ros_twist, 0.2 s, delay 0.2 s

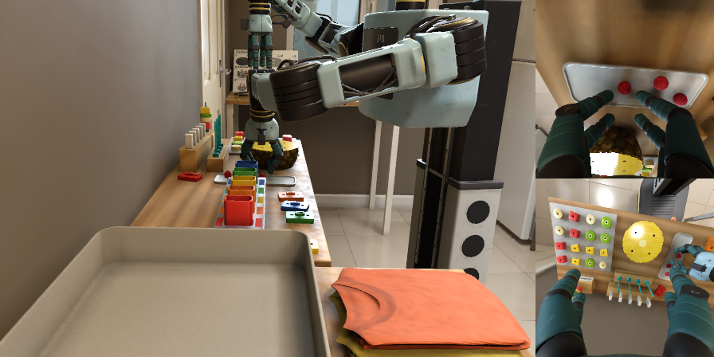R 327 -361 285, 0 0 -100, 0 100 0, 112, tips 19 -66 131, 19 66 131, -19 66 131, -19 -66 131. L 349 -148 42, -4 -23 -97, 99 -16 0, 28, tips 19 22 131, 19 -22 131, -19 -22 131, -19 22 131. Base. Camera 523 1014 367, -15 -94 -29, -99 16 1

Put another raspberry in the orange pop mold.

right_twist: {linear: {x: 0.000, y: 0.000, z: 0.000}, angular: {x: 0.00, y: 0.00, z: 0.00}}
right_gripper: {position: 0.112}
right_thumb: {thumb_x: 0.000, thumb_y: 0.000, thumb_z: 0.000}
right_index: {index_x: 0.000, index_y: 0.000, index_z: 0.000}
right_middle: {middle_x: 0.000, middle_y: 0.000, middle_z: 0.000}
right_ring: {ring_x: 0.000, ring_y: 0.000, ring_z: 0.000}
left_twist: {linear: {x: -0.001, y: 0.001, z: -0.005}, angular: {x: 0.00, y: 0.00, z: 0.00}}
left_gripper: {position: 0.028}
left_thumb: {thumb_x: 0.000, thumb_y: 0.000, thumb_z: 0.000}
left_index: {index_x: 0.000, index_y: 0.000, index_z: 0.000}
left_middle: {middle_x: 0.000, middle_y: 0.000, middle_z: 0.000}
left_ring: {ring_x: 0.000, ring_y: 0.000, ring_z: 0.000}
cmd_vel: {linear: {x: 0.000, y: 0.000}, angular: {z: 0.00}}
